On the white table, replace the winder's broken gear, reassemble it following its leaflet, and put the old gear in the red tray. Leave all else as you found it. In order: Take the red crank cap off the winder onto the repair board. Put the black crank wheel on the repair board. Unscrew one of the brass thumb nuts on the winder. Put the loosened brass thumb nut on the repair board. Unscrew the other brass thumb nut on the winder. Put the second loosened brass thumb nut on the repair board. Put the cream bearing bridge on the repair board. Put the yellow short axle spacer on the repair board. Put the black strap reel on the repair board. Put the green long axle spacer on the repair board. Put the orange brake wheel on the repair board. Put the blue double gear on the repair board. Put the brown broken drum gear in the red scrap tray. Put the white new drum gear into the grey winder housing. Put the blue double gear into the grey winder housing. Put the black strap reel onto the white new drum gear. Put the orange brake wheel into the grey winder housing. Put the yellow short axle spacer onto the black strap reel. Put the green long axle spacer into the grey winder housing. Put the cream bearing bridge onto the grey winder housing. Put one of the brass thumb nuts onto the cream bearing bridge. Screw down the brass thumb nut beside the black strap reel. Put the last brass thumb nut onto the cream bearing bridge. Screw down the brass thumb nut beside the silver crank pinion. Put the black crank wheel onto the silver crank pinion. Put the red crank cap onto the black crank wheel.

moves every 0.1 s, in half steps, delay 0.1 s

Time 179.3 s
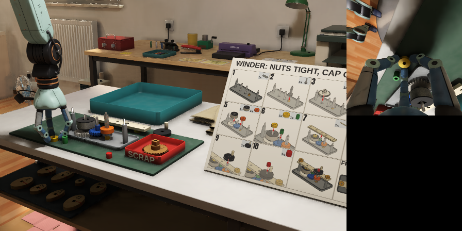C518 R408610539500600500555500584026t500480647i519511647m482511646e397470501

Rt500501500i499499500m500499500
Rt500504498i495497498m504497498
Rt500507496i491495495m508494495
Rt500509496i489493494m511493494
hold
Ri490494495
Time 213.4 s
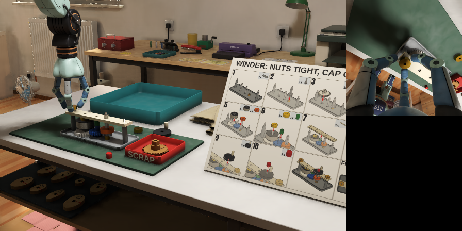C518 R420591556500600500595500470035t500475647i522513647m478513647e398468498

R500498500500380500500
R500498500500380500500
R500500500499382502500
R500500500499382502500
R500500500500382500500
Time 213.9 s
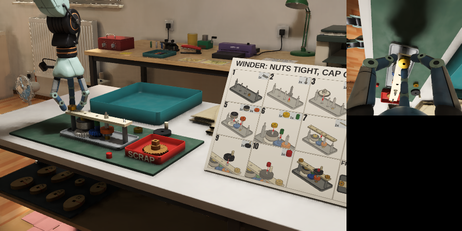C518 R420591556500600500569500572035t500475647i522513647m478513647e398468498

R500500500500382500500
R500500500500382500500
R500500500499382502500
R500500500499382502500
R500500500500382500500
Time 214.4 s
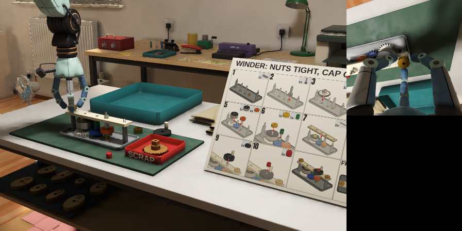C518 R420591556500600500466500594035t500475647i522513646m478513647e398468498

R500498500500382500500
R500498500500380500500
R500500500502380501500
R500500500502382501500
R500500500500380500500
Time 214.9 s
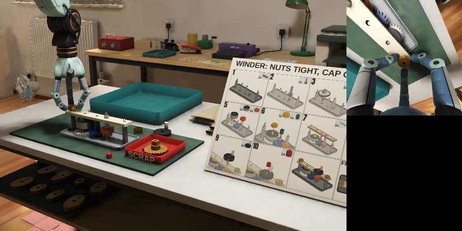C518 R420591556500600500400500501035t500475647i522513647m478513647e398468497

R500500500500382500500
R500500500500400500500
R500500500500424500500t500503500i498499500m503498500
R500500500500454500500t500506500i496498500m505497500
R500500500500482500500
